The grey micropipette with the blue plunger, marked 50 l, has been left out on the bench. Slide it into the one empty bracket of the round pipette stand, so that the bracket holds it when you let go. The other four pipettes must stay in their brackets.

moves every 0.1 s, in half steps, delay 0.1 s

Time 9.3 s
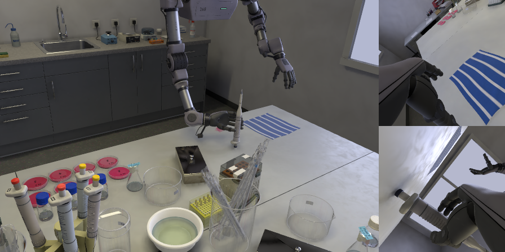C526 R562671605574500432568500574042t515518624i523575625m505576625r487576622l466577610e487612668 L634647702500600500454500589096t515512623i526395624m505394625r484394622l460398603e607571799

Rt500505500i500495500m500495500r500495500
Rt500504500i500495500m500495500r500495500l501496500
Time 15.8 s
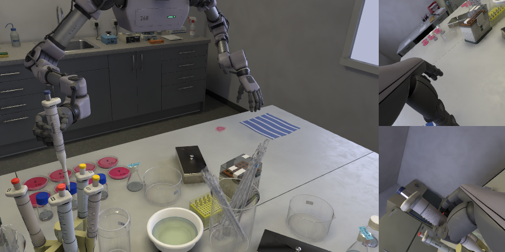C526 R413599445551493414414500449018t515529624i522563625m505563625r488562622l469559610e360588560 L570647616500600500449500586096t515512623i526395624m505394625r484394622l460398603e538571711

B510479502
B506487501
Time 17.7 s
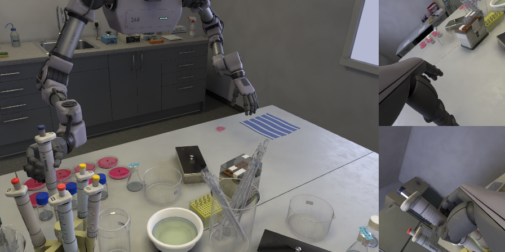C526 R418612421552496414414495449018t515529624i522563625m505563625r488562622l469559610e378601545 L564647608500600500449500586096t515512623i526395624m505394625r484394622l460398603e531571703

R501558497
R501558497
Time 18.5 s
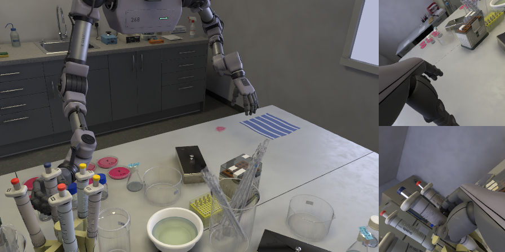C526 R418636420551496414414495449018t515529624i522563625m505562625r488562622l469559610e396606544 L564647607500600500449500586096t515512623i526395624m505394625r484394622l460398603e531571703

R501518497
R502512499
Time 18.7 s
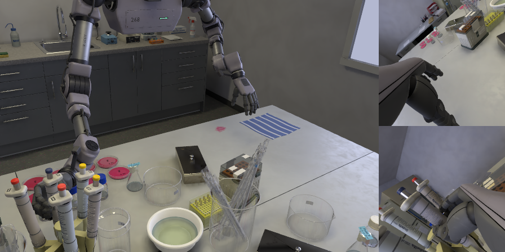C526 R419639420551496414414494449018t515529624i522563625m505562625r488562622l469559610e399606543 L564647608500600500449500586096t515512623i526395624m505394625r484394622l460398603e531571703

R502508499
hold
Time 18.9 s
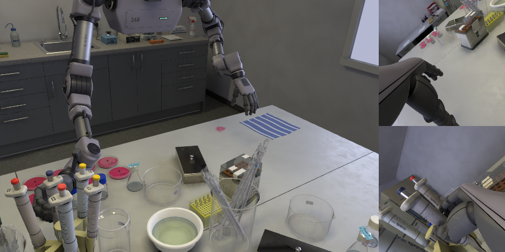C526 R419641420551496414414495449018t515530624i522563625m505562625r488562622l469559610e401606542 L564647607500600500449500586096t515512623i526395624m505394625r484394622l460398603e532571703

Rt503530488r500494498
hold
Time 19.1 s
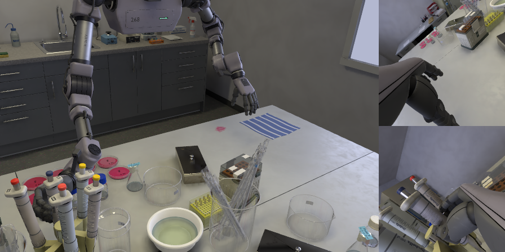C526 R418641420551496414414494449018t516530624i522563625m505562625r488562622l469559610e401606542 L564647607500600500449500586096t515512623i526395624m505394625r484394622l460398603e532571703

hold
R501504502t501516495i499490497m500497499r500497499
R499504503t500501500i500500501m500500501r500500501
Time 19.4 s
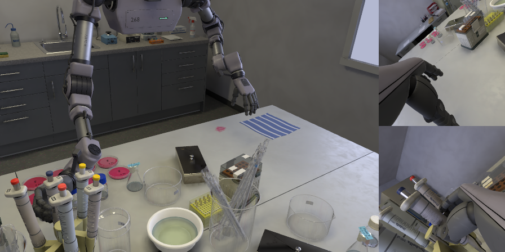C526 R418641420551496414414494449018t516529624i522563625m505562625r488562622l469559610e401606542 L564647607500600500449500586096t515512623i526395624m505394625r484394622l460398603e532571703

R499504503t500499500i500501500m500501500r500501500l500501500
R499504504r500501500
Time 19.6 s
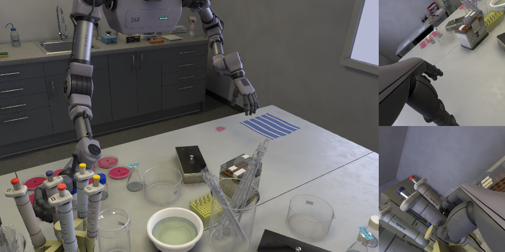C526 R418641420551496414414494449021t516528624i522564626m505563626r488562622l469559610e401606542 L564647607500600500449500586096t515512623i526395624m505394625r484394622l460398603e532571703

R496502508t500500499i500501499m500501499r500501499l500502500
R493502511t500499500m500501500r500502500l500502500
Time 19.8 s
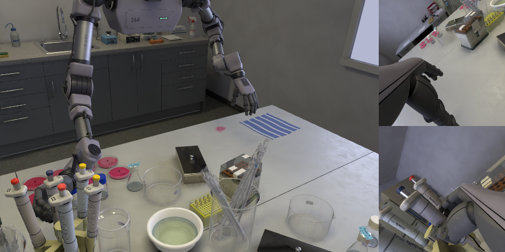C526 R418641421551496414414494449022t516527624i522564626m505564625r488563622l469560610e401606542 L564647607500600500449500586096t515512623i526395624m505394625r484394622l460398603e532571703

R488502519t500496500i500505500m500505500r500505500l499505500
R482500532t499493500i501509500m500508500r499509500l499507500
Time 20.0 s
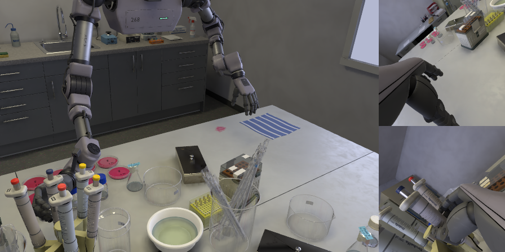C526 R418641422551496414414495449024t516526624i522566625m505565625r488564622l469561610e400606543 L564647607500600500449500586096t515512623i526395624m505394625r484394622l460398603e532571703

R471496549t499490500i501511500m500511500r499510500l497513500
R462490560t499490500i501511500m500511500r499510500l497512500
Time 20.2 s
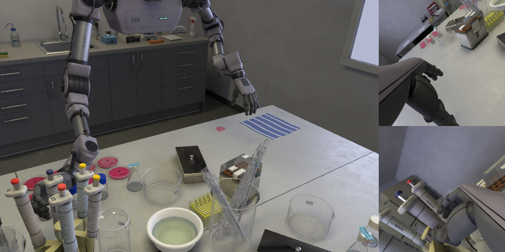C526 R416642425551496414414495449030t516523624i522569625m505568625r487568622l468565610e397607547 L564647607500600500449500586096t515512623i526395624m505394625r484394622l460398603e532570703

R459482570t500490500i501510500m500511500r499511500l497512500
R459474570t500490500i501510500m500511500r499512500l497514499
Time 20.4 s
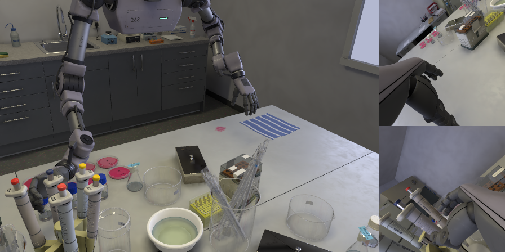C526 R411640433551496414414495450047t515516624i523578625m505577625r487576622l466575610e389608553 L564647607500600500449500586096t515512623i526395624m505394625r484394622l460398603e532570703

R465470562t500489500i501511500m500511500r499513500l498510500
R471472549t500489500i501511500m500511500r499512500l497512498
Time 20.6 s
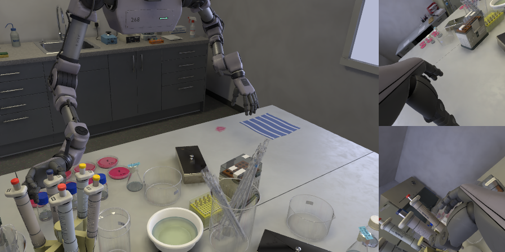C526 R406637441551497414414495450059t515510624i524584625m505584625r486584622l464583610e380607560 L564647607500600500449500586096t515512623i526395624m505394625r484394622l460398603e532570703

R484482527t500489500i501511500m500511500r499511500l498510497
hold
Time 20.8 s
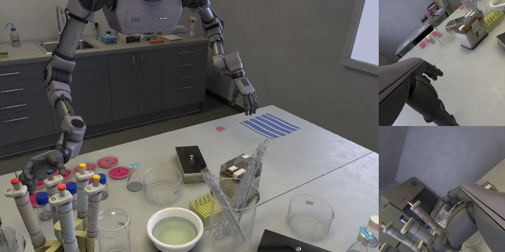C526 R403635445551497414414495449073t515503625i525591626m505591625r485591622l463590609e373605565 L564647608500600500449500586096t515512623i526395624m505394625r484394622l460398603e532570703

R500498500
R500500500
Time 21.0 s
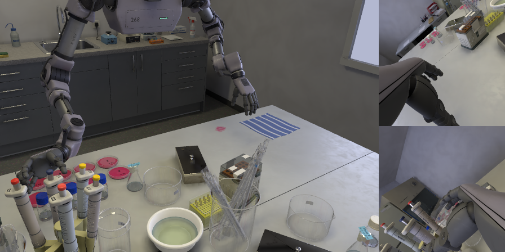C526 R403634446551496414414495449084t515498624i525596626m505596625r485596622l462595607e371604566 L564647607500600500449500586096t515512623i526395624m505394625r484394622l460398603e532570703

hold
hold
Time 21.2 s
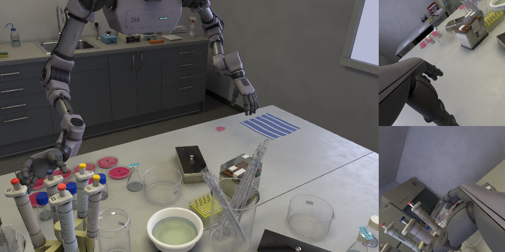C526 R403634446551496414414495449085t515497624i525597625m505596625r485596622l462595607e371604566 L564647607500600500449500586096t515512623i526395624m505394625r484394622l460398603e532570703

hold
hold
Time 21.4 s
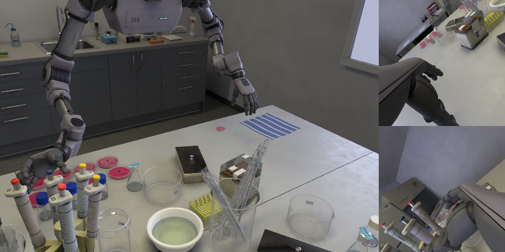C526 R403634446551496414414495449085t515497624i525597625m505596625r485596622l462595606e371604566 L564647607500600500449500586096t515512623i526395624m505394625r484394622l460398603e532571703

hold
hold
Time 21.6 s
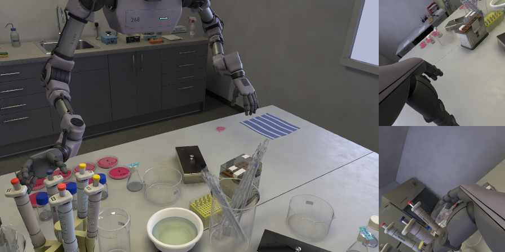C526 R403634446551496414414495449085t515497624i525597625m505596625r485596622l462595606e371604566 L564647607500600500449500586096t515512623i526395624m505394625r484394622l460398603e532571703

hold
hold
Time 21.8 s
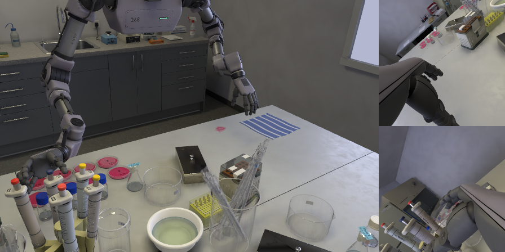C526 R403634446551496414414495449085t515497624i525597625m505596625r485596622l462595606e371604566 L564647607500600500449500586096t515512623i526395624m505394625r484394622l460398603e532571703

done
